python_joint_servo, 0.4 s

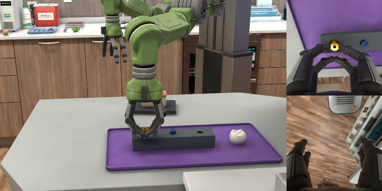R joints -9 -55 88 80 118 150 37, 357 -152 108, 0 0 -100, 0 100 0, 126, tips 18 -74 147, 18 74 147, -18 74 147, -18 -74 147. L joints 35 41 33 16 35 -109 -28, 563 532 57, 0 0 -100, -88 48 0, 15, tips 19 16 145, 18 -15 146, -18 -6 142, -18 6 142. Torso joints 782. Base. Camera 975 1329 449, -43 -85 -31, -89 46 -1
right.servo_j([-0.161, -0.958, 1.538, 1.402, 2.062, 2.619, 0.652])
right.gripper.move(0.126)
right.move_thumb(0.018, -0.074, 0.147)
right.move_index(0.018, 0.074, 0.147)
right.move_middle(-0.018, 0.074, 0.147)
right.move_ring(-0.018, -0.074, 0.147)
left.servo_j([0.607, 0.708, 0.578, 0.277, 0.614, -1.903, -0.494])
left.gripper.move(0.015)
left.move_thumb(0.019, 0.016, 0.145)
left.move_index(0.018, -0.015, 0.146)
left.move_middle(-0.018, -0.006, 0.142)
left.move_ring(-0.018, 0.006, 0.142)
torso.move(0.782)
base.move(0.000, 0.000, 0.000)

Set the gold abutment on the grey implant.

right.servo_j([-0.161, -0.958, 1.537, 1.403, 2.062, 2.619, 0.652])
left.servo_j([0.604, 0.678, 0.649, 0.272, 0.639, -1.952, -0.467])
left.gripper.move(0.000)
left.move_thumb(0.018, 0.010, 0.144)
left.move_index(0.018, -0.005, 0.143)
left.move_middle(-0.018, -0.006, 0.143)
left.move_ring(-0.018, 0.005, 0.143)
